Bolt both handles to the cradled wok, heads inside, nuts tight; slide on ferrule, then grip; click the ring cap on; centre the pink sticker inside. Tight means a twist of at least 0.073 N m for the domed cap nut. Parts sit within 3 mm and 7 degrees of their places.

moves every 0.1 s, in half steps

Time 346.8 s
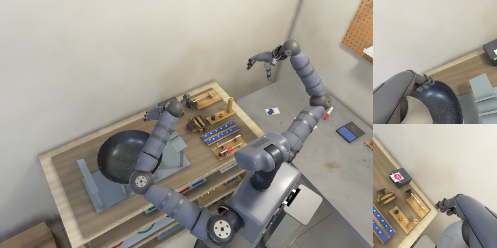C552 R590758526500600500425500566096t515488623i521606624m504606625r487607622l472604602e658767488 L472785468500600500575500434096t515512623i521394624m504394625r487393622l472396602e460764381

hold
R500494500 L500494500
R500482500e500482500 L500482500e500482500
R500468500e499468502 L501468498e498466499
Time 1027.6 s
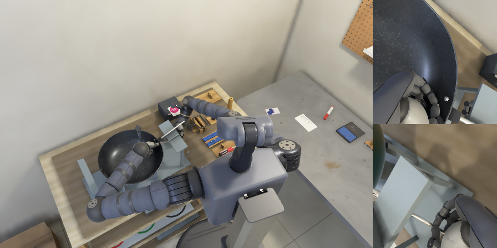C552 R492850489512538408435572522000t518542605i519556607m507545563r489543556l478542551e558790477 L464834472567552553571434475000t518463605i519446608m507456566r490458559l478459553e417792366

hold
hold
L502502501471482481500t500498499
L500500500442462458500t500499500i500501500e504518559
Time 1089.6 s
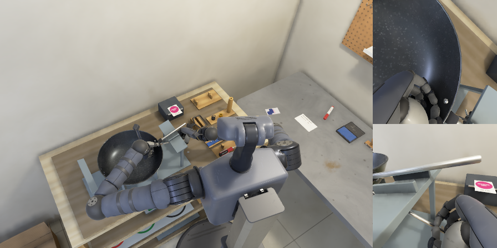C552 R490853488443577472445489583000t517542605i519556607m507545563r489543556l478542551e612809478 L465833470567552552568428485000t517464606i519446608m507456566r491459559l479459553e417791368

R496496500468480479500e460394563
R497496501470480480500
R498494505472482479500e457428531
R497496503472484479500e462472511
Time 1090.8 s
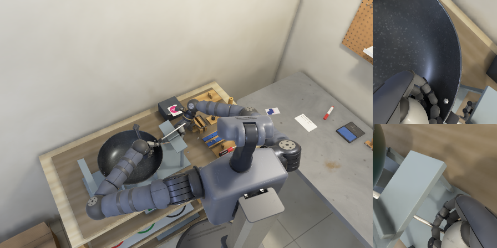C552 R492852487502550413431563535000t517542605i519556607m507545563r489543556l478542551e577792484 L465834470567552552568428485000t517464606i519446608m507456566r491459559l479459553e417791368

R498498499479486484500
R499498497485490489500 Lt501498500i500504497m500499500r499499499
hold
L503502499
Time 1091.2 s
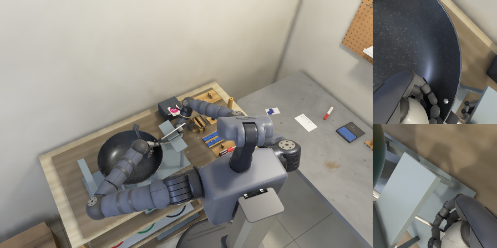C552 R492851487512539409435572523000t517542605i519556607m507545563r489543556l478542551e562792478 L465834470567552552567428485000t517464606i519446608m507456565r490458558l479459553e417791368

hold
hold
L501500498482488487500t500499500i500502499
R498500499 L501500498459472470500t500501500i500499500
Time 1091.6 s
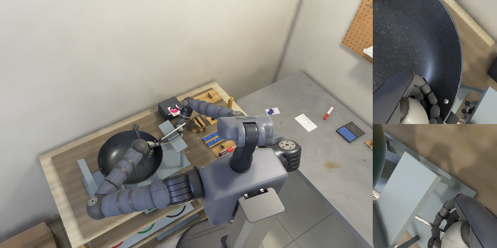C552 R492851487512539409434572523000t517542605i519556607m507545563r489543556l478542551e562792478 L465834470568552552565425491000t518464606i519446608m507456565r490458558l479459553e417792369

L501498498442462458500t500502500i500498500
L501498498435458453500t500504501i499497500
R500502500506504505500 L501498498447466463500t500503500i499496500
R500500500515510511500 L501496498465478475500t500501500
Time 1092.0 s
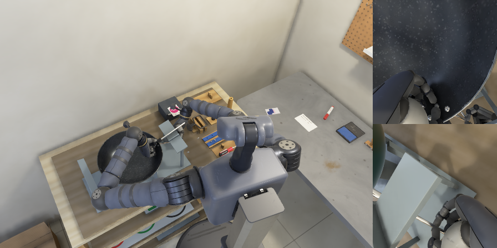C552 R492851487510541409434571525000t517542605i519556607m507545563r489543556l478542551e565792480 L465833470569553549535416541003t517467606i518443608m507456565r490458558l479459553e419796380

R503498499520514514500 L503496499475484482500t500499500i499496500m500500502r500500502l500501501
R505498498521516516500e582494533 L502498501479486484500i500497500m500501505r500500503
R503500497521514516500 L500500500480488486500m500500506r500500504l500500502
R501498498522514514500 L498500499478486486500i500499500m500500502l500500502
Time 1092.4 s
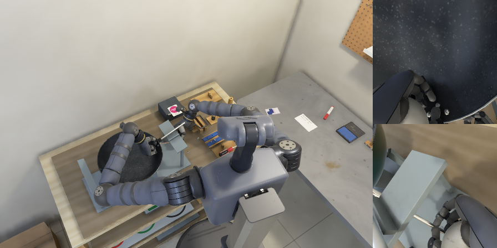C552 R492852487496555417430558542000t517542605i519556607m507545563r489543556l478542551e582791486 L465833470571553547520421558003t517466606i518440608m507456570r490459561l478460554e420798385

R500500500527518519500 L500500500483488488500m500500503r500500502
R502500501539526526500 Lm500501503r500500502l500500502
R504500500545530531500 L503498499498500499500r500500502
R504496495539526531500e553464513 Ll501500502
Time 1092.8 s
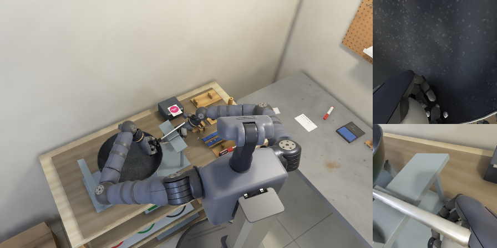C552 R491853489472573437432531566000t517542605i519556607m507545563r489543556l478542551e598788489 L465833470571552547512425565003t517466606i518439608m507457573r490459564l478460557e420798386

R500496491529520524500e533488504 L500500500r500501501
R497498492524516520500e534538487 Lr500501501
R497500497524514520500 Ll500501501
R500498500524516520500e539596456 Lr500501501
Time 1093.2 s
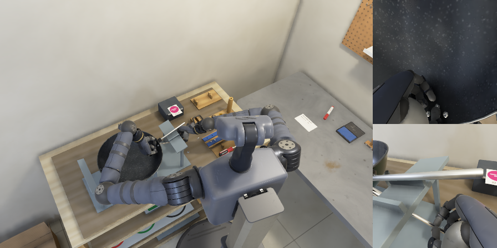C552 R490853488453577457438505578000t517542605i519556607m507545563r489543556l478542551e606793487 L465833470571552547512425565003t517466606i518439608m507457574r490459565l479460558e421798387

R501498498527518519500
R501498498533522524500 Ll501500501
R498498499538526528500
R498500499540526529500
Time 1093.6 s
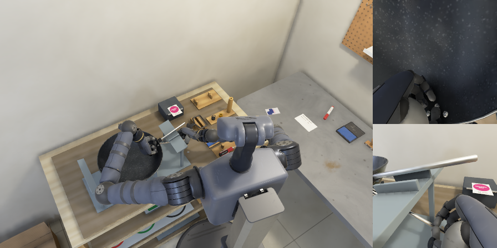C552 R490852489435574484452477585000t517542605i519556607m507545563r489543556l478542551e613817472 L465833470571552547512425565003t517466606i518439608m507457574r490460566l479461559e420799387

R498500499537524525500
R499500497531522523500
R499502497528520521500 L502502501
R499502497528518521500
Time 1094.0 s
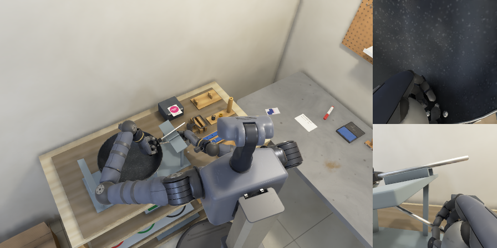C552 R490852490423563512472450582000t517542605i519556607m507545563r489543556l478542551e613835449 L465833470571552547513425565003t517466606i518439607m507457574r490460566l479461559e421799387

R499502497527518519500
R499504497517512512500
hold
R498502499502502501500 Li499500501
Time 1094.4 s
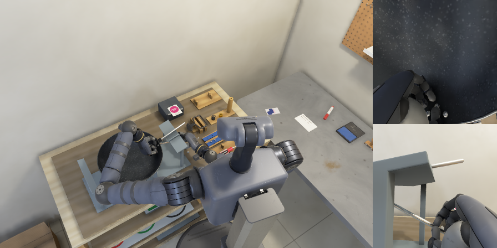C552 R490852490419553526484438577000t517542605i519556607m507545563r489543556l478542551e608842433 L465833470571552547512425565003t517466606i518440607m507457574r490460566l479461559e421799387

hold
R500500500
L504500502i499499501
hold
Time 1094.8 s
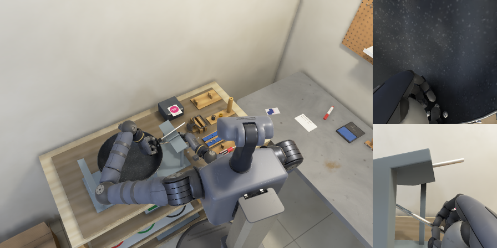C552 R489852490420553527484438577000t517542605i519556607m507545563r489543556l478542551e608843432 L465833470571553547513425565003t517466606i518440608m507457574r490460566l479461559e421799387

L504500502497502501500
hold
hold
hold
L502502501499500502500
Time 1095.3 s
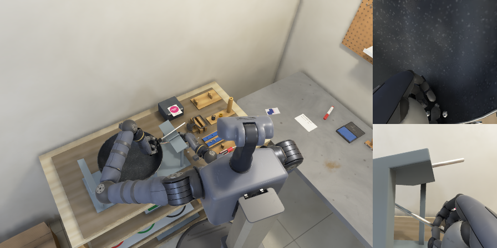C552 R490852490420553527484438577000t517542605i519556607m507545563r489543556l478542551e608843432 L465833470571554545514426566003t517466606i518439608m507457574r490460566l479461559e421799388

hold
L502500501499502502500
hold
Lt500501501
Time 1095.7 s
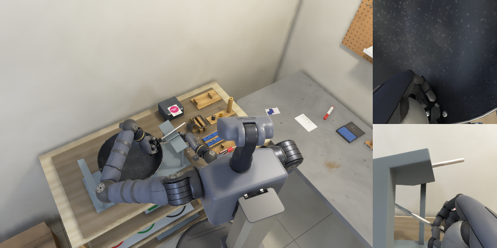C552 R490852490420553527484438577000t517542605i519556607m507545563r489543556l478542551e608843432 L465833470571555545515427566003t517466606i518439608m507457574r490460566l479461559e421799388

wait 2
Lt500497501i500504501
Lt500496500i500505500
Li501506500
Lt500502500i501506499
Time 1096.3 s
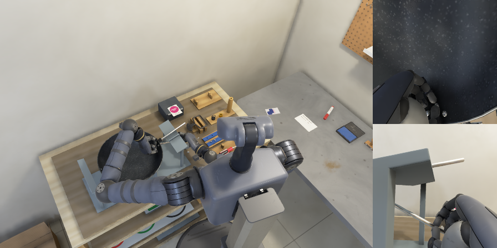C552 R490852490420553527484438577000t517542605i519556607m507545563r489543556l478542551e608843432 L465833470571555545515427566000t517464606i518444608m507457574r490460566l479461559e421799388

Li500503499
Lt500500499i500502498l500500499
Lt501497498m500500497r500500497l500500498
Ll500500497
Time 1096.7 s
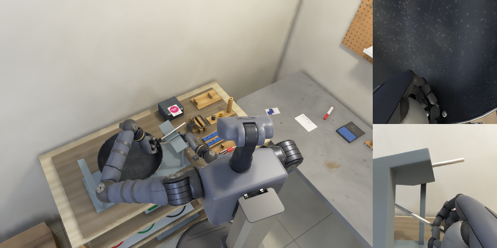C552 R490852490420553527484438577000t517542605i519556607m507545563r489543556l478542551e608843432 L465833470571555545515427566000t517464605i519446607m507457573r490460565l479461559e421799388

Lt501497499i501502499m500500497r500500497
Lt500499500i500502500m500500497r500500497l501500498
Lr500499498l500499498
Lm500499498
